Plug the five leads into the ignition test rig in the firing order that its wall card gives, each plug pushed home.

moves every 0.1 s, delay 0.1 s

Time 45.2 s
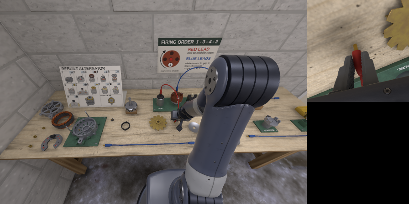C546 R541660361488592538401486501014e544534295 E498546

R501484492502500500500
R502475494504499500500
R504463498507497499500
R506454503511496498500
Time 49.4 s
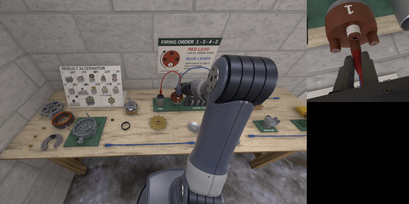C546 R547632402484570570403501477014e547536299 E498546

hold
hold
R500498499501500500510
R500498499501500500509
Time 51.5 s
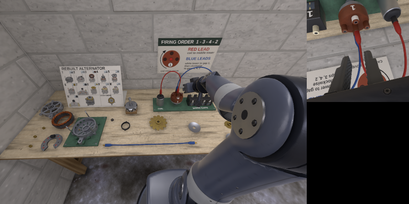C546 R552609379484570569403501477023e542528268 E498546

hold
hold
B500494500
B500483499
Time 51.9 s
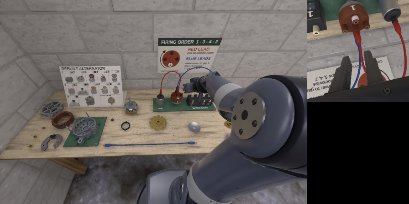C546 R552609380484570569403501477023e543528268 E498546

B499470499
B499459499
B499450498
B499444498
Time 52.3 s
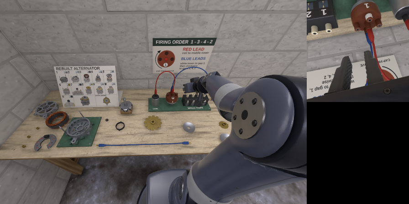C546 R552609380484570569403501477023e546528268 E498546

B499439498
B499436498
B498436498
B498440498
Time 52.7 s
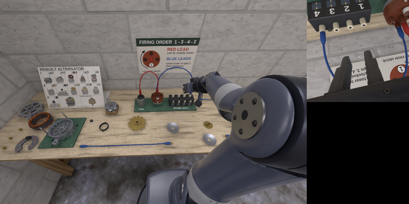C546 R552609380484570569403501477023e546528268 E498546

B499445498
B499452498
B499462499
B499472499
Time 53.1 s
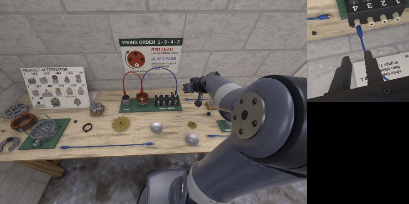C546 R552609380484570569403501477023e544528268 E498546

B500484499
hold
hold
hold
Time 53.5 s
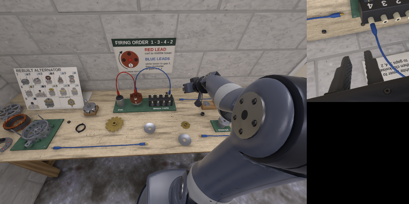C546 R552609380484570569403501477023e542528268 E498546

hold
hold
R502502498499502502500
R504504497497504505504
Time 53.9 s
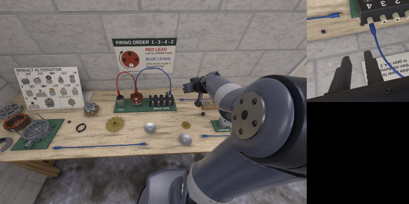C546 R552609380484570569403501477023e543528268 E498546

R508508495494508510500
R510512492491511513507
R513515490489515517500
R516518489487518521505
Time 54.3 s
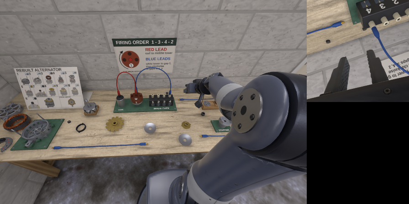C546 R555613377482575564402483492033e544528271 E498546

R515520492485519523500
R513521496483520524504
R511520504481521524500
R508521511480521525503
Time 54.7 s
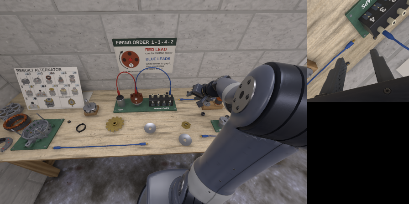C546 R561622374471580552417452528042e550530282 E498546

R505521520479520525500
R502520527478520525503
R501521531477520524500
R501520532477519522503
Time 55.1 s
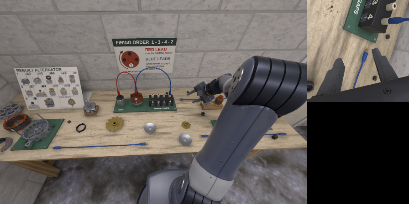C546 R563631384454581536452443567048e560540302 E498546

R500520532476518520500
R500519532476517518500
R501519532476516516500
R501520531477515514504
